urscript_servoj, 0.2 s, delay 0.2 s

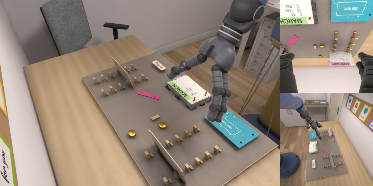R joints 121 18 -117 112 -65 -11 96, 814 -1 150, 53 -1 -85, 7 100 3, 152, tips 0 -106 167, 15 105 169, -15 105 169. Torso joints 619. Base. Camera 1160 328 571, -35 -66 -67, -87 50 -3
servoj([2.1066, 0.3202, -2.0421, 1.9587, -1.1432, -0.1969, 1.6789])
rq_move(0)
set_thumb([0.000, -0.106, 0.167])
set_index([0.015, 0.105, 0.169])
set_middle([-0.015, 0.105, 0.169])
set_torso([0.619])
set_base([0.000, 0.000, 0.0000])

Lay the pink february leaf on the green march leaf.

servoj([2.0280, 0.2537, -2.0444, 1.7433, -1.0379, -0.2387, 1.5585])
set_index([0.015, 0.104, 0.170])
set_base([0.000, 0.000, 0.0005])
